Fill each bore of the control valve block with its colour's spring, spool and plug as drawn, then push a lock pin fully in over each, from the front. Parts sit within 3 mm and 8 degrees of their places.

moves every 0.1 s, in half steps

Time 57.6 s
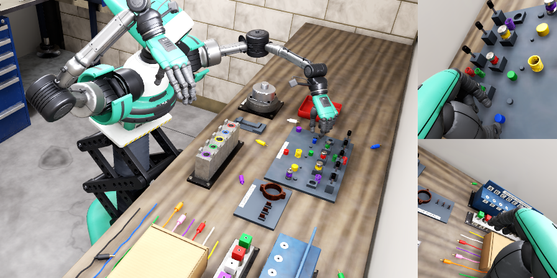C535 R487625482500600500577500436096t515488623i521606624m504606625r487607622l472604602e409635481 L612700556499600500461500592014t515474625i515433626m507456574r490460566l479461560e562658651

L501520502
hold
hold
hold
hold
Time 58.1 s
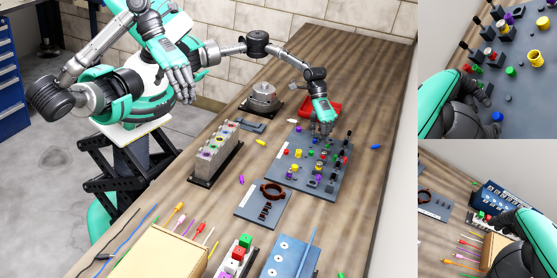C535 R486625482500600500577501436096t515488623i521606624m504606625r487607622l472604602e409635481 L612702556500600500461500592014t515474625i515433626m507456574r490460566l479461560e562659652

hold
L497510499499500498500t500494500i501507500
L497518499497500499500
L498518501t500494500i501507500
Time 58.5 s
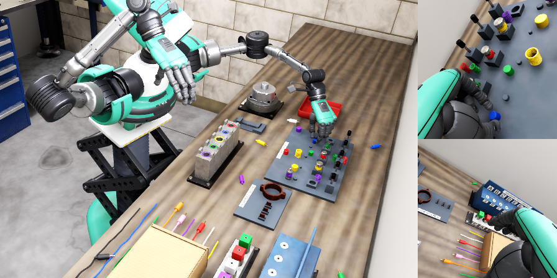C535 R486625482500600500577501436096t515488623i521606624m504606625r487607622l472604602e409635481 L612705556500600499461501592006t515469625i516439626m507456574r490460566l479461560e562659652

L500510500t500494500i501507500
Lt500495500i501506500
Lt500498499i500503499
Lt501491496i501509496m500500499r500500499l500500499
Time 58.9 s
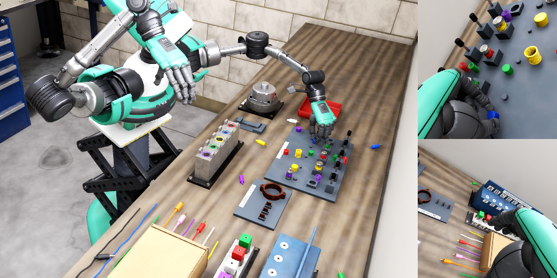C535 R486625482500600500577501436096t515488623i521606624m504606625r487607622l472604602e409635481 L612705556500600499461501592003t515467625i516442627m507456574r490460566l479461560e562660652

Lt502483494i503516493m500500497r500500497l501500497
Lt502479492i504520491
Lm500500497r500500497l501499497
Lm500500497r500500497l501500497
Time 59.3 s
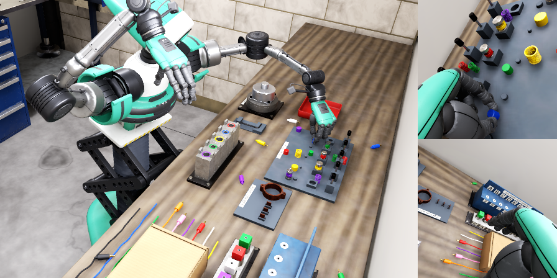C535 R486625482500600500577501436096t515488623i521606624m504606625r487607622l472604602e409635481 L612706556500600499461501592000t512463623i524445625m507456570r490460563l479461556e562660652

Lt506482494m500500497l500500498
L496488500t509484495i495518492m500500497r500500497l500500498
L491466499500502500500t507488496i495513494m500500497l500500498
L467454492500508500500t506495499i491506498m500500497r500499497l500499498
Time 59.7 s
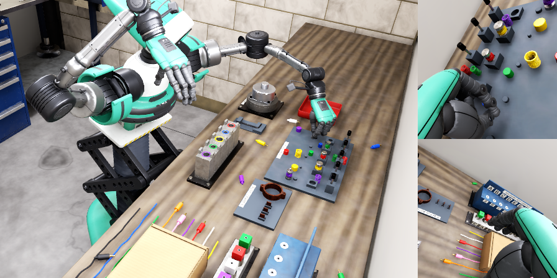C535 R487625482499600500577501436096t515488623i521606624m504606625r487607622l472604602e409635481 L611703556500600499462501592000t513454621i524455621m507456567r490460560l479461554e562659652

L432458482500516500500t503498500i494500500m500500497l500499498
L407466477500522500500t504508504i496492503m499501509r500500507l500500507
L398468476500524500500t506503504i499497503e496484510
L395470475500526500500t506501503
